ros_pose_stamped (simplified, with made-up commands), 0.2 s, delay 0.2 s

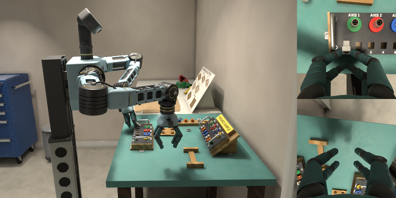R 364 -390 111, 0 0 -100, -99 11 0, 38, tips 18 -27 131, 19 27 131, -19 26 131, -19 -26 131. L 271 37 46, 25 -5 -97, -21 -98 0, 13, tips 19 14 130, 19 -15 130, -19 -7 127, -19 6 127. Base. Camera 115 -1324 561, 18 95 -26, 98 -19 -3
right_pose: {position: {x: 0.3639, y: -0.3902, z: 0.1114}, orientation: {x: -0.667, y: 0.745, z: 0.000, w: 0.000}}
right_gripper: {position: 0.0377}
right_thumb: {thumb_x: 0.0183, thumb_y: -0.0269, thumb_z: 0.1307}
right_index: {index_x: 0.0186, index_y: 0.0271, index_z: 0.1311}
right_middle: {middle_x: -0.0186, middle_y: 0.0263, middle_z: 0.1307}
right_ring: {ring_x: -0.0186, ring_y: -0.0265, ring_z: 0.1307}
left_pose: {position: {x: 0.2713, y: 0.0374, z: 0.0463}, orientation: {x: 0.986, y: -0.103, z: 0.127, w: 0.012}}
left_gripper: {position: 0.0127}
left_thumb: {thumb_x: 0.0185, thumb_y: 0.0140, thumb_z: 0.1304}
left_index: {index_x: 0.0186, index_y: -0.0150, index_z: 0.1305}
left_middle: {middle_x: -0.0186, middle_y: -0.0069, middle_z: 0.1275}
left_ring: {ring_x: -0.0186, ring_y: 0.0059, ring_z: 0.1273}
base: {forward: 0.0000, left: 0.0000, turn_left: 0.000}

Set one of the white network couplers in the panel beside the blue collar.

right_pose: {position: {x: 0.3640, y: -0.3903, z: 0.1114}, orientation: {x: -0.667, y: 0.745, z: 0.000, w: 0.000}}
right_gripper: {position: 0.0378}
right_index: {index_x: 0.0186, index_y: 0.0276, index_z: 0.1311}
right_middle: {middle_x: -0.0186, middle_y: 0.0266, middle_z: 0.1308}
right_ring: {ring_x: -0.0186, ring_y: -0.0263, ring_z: 0.1308}
left_pose: {position: {x: 0.2710, y: 0.0357, z: 0.0552}, orientation: {x: 0.987, y: -0.104, z: 0.120, w: 0.012}}
left_gripper: {position: 0.0000}
left_thumb: {thumb_x: 0.0185, thumb_y: 0.0032, thumb_z: 0.1267}
left_index: {index_x: 0.0186, index_y: 0.0007, index_z: 0.1244}
left_middle: {middle_x: -0.0186, middle_y: -0.0007, middle_z: 0.1251}
left_ring: {ring_x: -0.0186, ring_y: -0.0011, ring_z: 0.1245}
